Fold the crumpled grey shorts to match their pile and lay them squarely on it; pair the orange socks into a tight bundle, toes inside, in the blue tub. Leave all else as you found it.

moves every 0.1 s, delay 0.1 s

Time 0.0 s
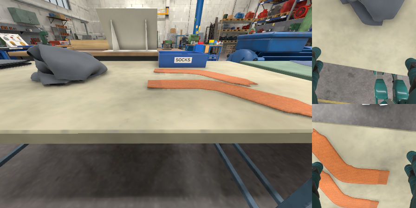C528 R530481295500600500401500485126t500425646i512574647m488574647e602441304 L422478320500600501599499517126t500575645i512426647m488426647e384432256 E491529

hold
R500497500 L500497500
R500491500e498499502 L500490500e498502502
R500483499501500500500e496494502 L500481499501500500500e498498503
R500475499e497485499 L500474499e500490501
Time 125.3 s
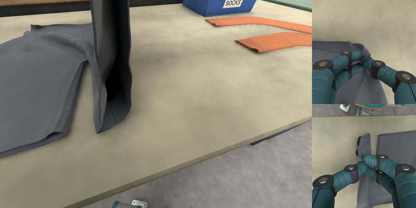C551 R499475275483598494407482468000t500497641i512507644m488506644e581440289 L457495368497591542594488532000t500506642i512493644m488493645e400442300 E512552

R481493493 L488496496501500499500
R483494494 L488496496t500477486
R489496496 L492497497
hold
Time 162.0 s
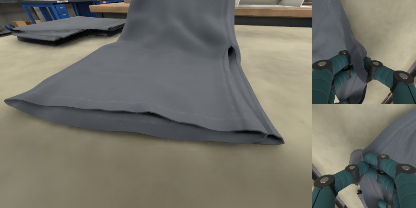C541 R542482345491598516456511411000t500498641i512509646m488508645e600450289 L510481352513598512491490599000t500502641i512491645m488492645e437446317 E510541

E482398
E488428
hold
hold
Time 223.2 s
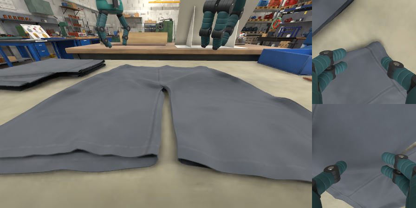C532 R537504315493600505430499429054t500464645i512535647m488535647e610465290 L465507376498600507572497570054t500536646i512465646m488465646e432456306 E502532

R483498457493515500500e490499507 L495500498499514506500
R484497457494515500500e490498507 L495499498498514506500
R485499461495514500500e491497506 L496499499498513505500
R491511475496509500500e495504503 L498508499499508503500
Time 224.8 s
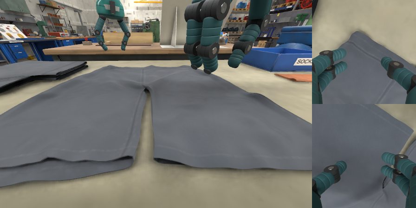C532 R528509292494600497413493451054t500464645i512535647m488535647e603466296 L462511375489599506587507549054t500536646i512465646m488465646e431457304 E502532

B501496429
R500500500 B501496426
B500496427
B500496430
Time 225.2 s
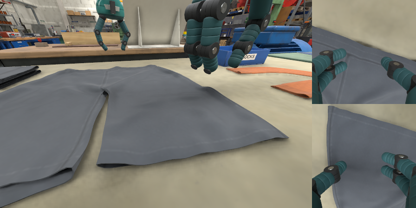C532 R528509292494600497413493451054t500464645i512535647m488535647e602466296 L462511375489599505587507549054t500536646i512465646m488465646e431457304 E502532

B500497438
B500497449
B500498460
B501498474
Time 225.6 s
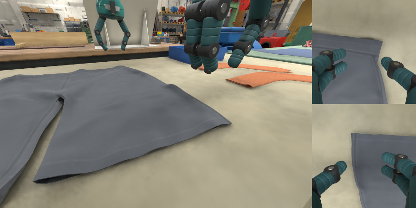C532 R528509292494600497413493451054t500464645i512535647m488535647e603466295 L462511375489599506587507549054t500536646i512465646m488465646e432457305 E502532

B501499489
hold
hold
hold
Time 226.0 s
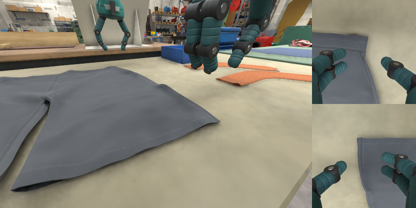C532 R528509292494600497413493451054t500464645i512535647m488535647e605466293 L462511375489599506587507549054t500536646i512465646m488465646e434457306 E502532

hold
hold
hold
hold
R501509500 L500508501499500500500
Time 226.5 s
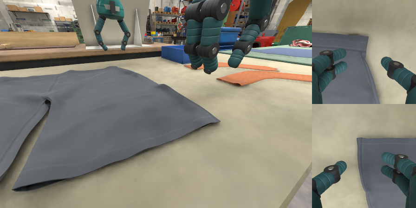C532 R528509292494600497413493451054t500464645i512535647m488535647e605466293 L462511375489599506587507549054t500536646i512465646m488465646e433457306 E502532

R503519501500501501500 L500516502498501500500
R504524502499501501500 L500520502497501500500
R504523502499501501500 L500519502497501499500
R504522502 L499518503498501499500
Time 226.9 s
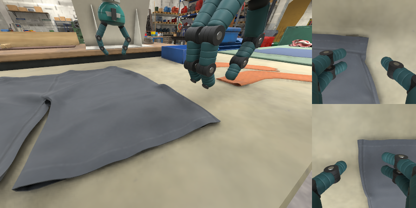C532 R529516292493600496413492452054t500464645i512535647m488535647e607470292 L462516376489599503587508549054t500536646i512465646m488465646e436460307 E502532

R503522501500501500500 L499518503498501500500
R502518501 L500515501
R501513501 L501512500
R500511500 L499510500
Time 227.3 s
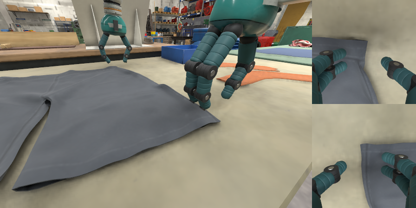C532 R530525293493600496412492453054t500464645i512535647m488535647e609476290 L462524377490599500588509547054t500536646i512465646m488465646e440464307 E502532

R499510500 L499511500
R500510500 L500511500
R500510500 L500510500
R500507500 L500506500
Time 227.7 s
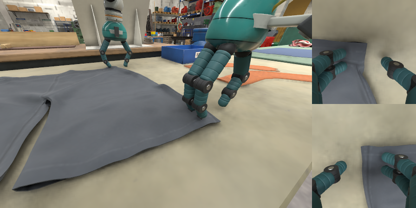C532 R530529293493600496412492453054t500464645i512535647m488535647e609478289 L462528377490599500588509547054t500536646i512465646m488465646e441466307 E502532

Lt500501500
hold
hold
R499502500500500501500
R498503499i500499500 L498503499t500499500i500503500m500502500
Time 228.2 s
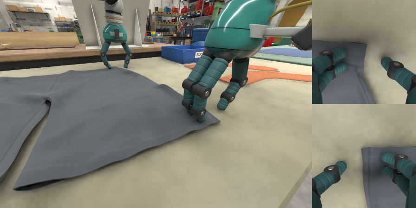C531 R530531293493600496412492453054t500464645i512535647m488535647e609479289 L462529377490599501588509547053t500535645i512465646m488465646e440467307 E502532

Rt500506499i500495499m500496499 Lt500495500m500504500
R498503499499500501500t500514498i500490498m500490498 L497503499t500488498i500508499m500509499
R497503499t500524494i500483496m500483496 L497504499499500501500t500478494i500515497m500516497
R497503499t500526493i500481496m500481496 L497503498t500475492i500519495m500519495
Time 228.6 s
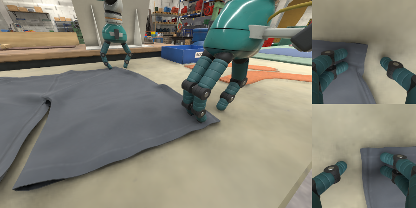C531 R530531293493600496412492453047t500467645i512531646m488532646e608479289 L461529377490600501588508547047t500532645i512468646m488469646e439467307 E502532

R498501499499500501500t500520493i500483496m500483496 L498502498499500501500t500479493i500518496m500518495
R498500499t500491505i500505503m500506503 L498500499t500509505i500495503m500495503
R498500499500500501500t500484507m500510504 Lt500516507i500491504m500490504
R498501499500500501500t500486507i500509504m500508504 L498501499500500501500t500517508i500493504m500491504
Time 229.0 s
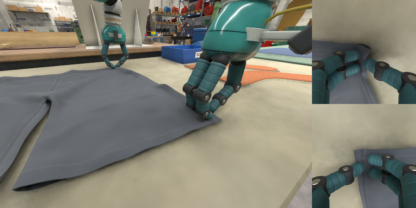C532 R529532292492600495412491453007t500490639i512514643m488514643e608480289 L460530376489599500588510547008t500510639i512485643m488486643e439467307 E502532

R499501500499500501500t500493503 L498502499t500508503i500498501m500496502
R499503500499500501500t500497502i500498500m500497500 L498503499499500501500t500502502i500503501m500502501
Rt500502500i500496499 Lt500496499i500504499m500504499
R499504499t500509498i500491498m500492498 L498505499t500488496i500509497m500509497
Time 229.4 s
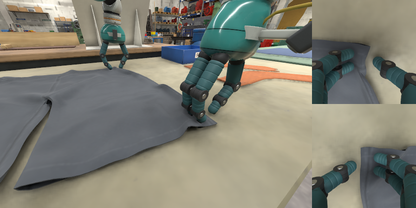C531 R528531292491599495412489453026t500480644i512523647m488522646e608480290 L460529376488599500588510547028t500523645i512477647m488477647e438467307 E502532

R498504499499500501500t500518493i500485495m500486495 L497505499499500501500t500479491i500516494m500516494
R497503499t500521491i500483494m500484494 L497504499t500479491i500516494m500516494
R498502499t500520490i500483493m500483493 L499502499499500501500t500480491i500517494m500517494
R499501499500500501500t500515493i500486495m500487495 L499501499t500484493i500514495m500515495
